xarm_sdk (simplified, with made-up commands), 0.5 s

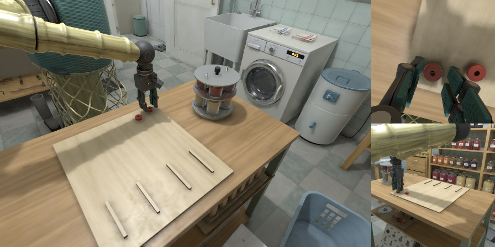R 636 -109 48, 0 0 -100, -26 -96 0, 40. Base. Camera 1171 -624 565, -41 64 -65, 82 57 3
arm.set_servo_cartesian([635.8, -108.9, 48.2, 179.9, 0.3, -15.3])
arm.set_gripper_position(304)
base.move(0.0, 0.0, 0.0)

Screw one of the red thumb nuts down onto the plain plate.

arm.set_servo_cartesian([636.5, -108.1, 33.2, 179.9, 0.2, -15.3])
base.move(0.2, 0.1, 0.0)
